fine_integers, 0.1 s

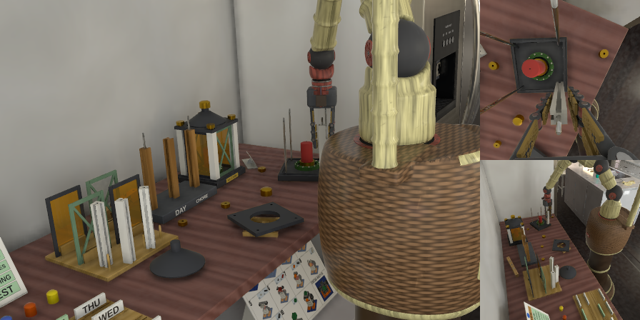R 474 -436 132, 0 1 -100, -90 -43 -1, 35. Base. Camera -476 1175 697, 60 -74 -31, -79 -61 -7
47400,-43587,13221,-26484,16750,17,3480,0,0,0

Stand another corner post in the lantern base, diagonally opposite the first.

47485,-43597,15952,-26485,16749,6,3482,7,13,2
